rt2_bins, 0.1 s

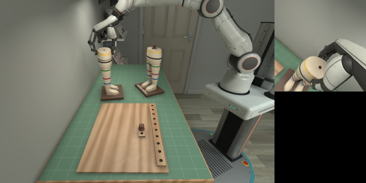R 762 -366 288, 5 -1 -100, 97 -23 5, 72, tips 21 19 177, 34 113 178, 9 113 177, -14 61 79, -31 59 72. Base. Camera 911 464 492, -34 -79 -50, -92 39 1

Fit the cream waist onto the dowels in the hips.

0 128 127 127 128 129 128 147 128 128 128 128 128 128 128 128 128 128 128 128 128 128 128 128 128 128
